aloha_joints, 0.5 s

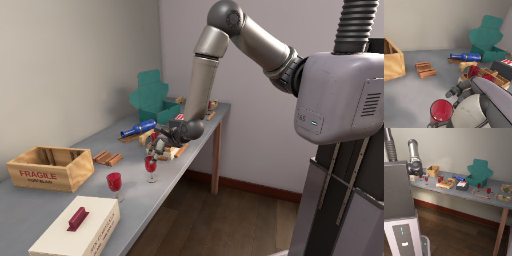R joints 127 -4 3 115 65 45 39, 515 -232 93, 62 -1 -79, -2 -100 -1, 33, tips 13 8 104, 13 71 105, 5 36 62, -8 34 55. Torso joints 765. Base. Camera 560 419 468, -26 -88 -39, -96 28 0
[2.224, -0.061, 0.048, 2.013, 1.142, 0.785, 0.673, 0.40, 0.013, 0.008, 0.104, 0.013, 0.071, 0.105, 0.005, 0.036, 0.062, -0.008, 0.034, 0.055, 0.765, 0.000, 0.000, 0.000]

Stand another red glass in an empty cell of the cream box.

[2.180, -0.059, 0.046, 1.995, 1.117, 0.797, 0.703, 0.26, 0.013, 0.017, 0.104, 0.013, 0.062, 0.105, 0.005, 0.036, 0.062, -0.008, 0.034, 0.055, 0.765, 0.000, 0.000, 0.000]
